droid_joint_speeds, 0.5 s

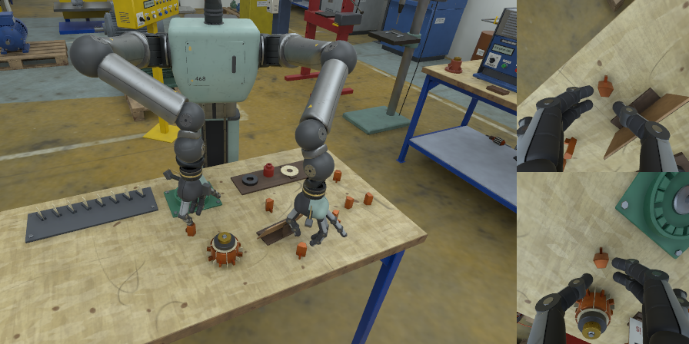R joints 106 18 -120 94 -65 13 18, 548 -100 80, 0 -1 -100, -83 56 -1, 29, tips 0 -24 145, 23 22 147, 0 23 147, -23 102 129. L joints 106 18 -132 68 -59 26 -155, 658 211 77, 1 0 -100, -45 -89 0, 29, tips 0 24 145, 23 -23 147, 0 -23 147, -23 -102 129. Torso joints 747. Base. Camera 1311 -75 771, -80 17 -57, 17 98 5

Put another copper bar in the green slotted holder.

[-0.10, -0.02, -0.03, -0.06, 0.05, -0.07, 0.01, 0.77, 0.000, 0.000, 0.000, 0.000, -0.002, 0.000, 0.000, -0.003, 0.000, 0.000, 0.000, 0.000, 0.00, 0.00, 0.00, 0.00, 0.00, 0.00, 0.00, 0.77, 0.000, 0.000, 0.000, 0.000, 0.000, 0.000, 0.000, 0.000, 0.000, 0.000, 0.000, 0.000, 0.000, 0.000, 0.000, 0.000]
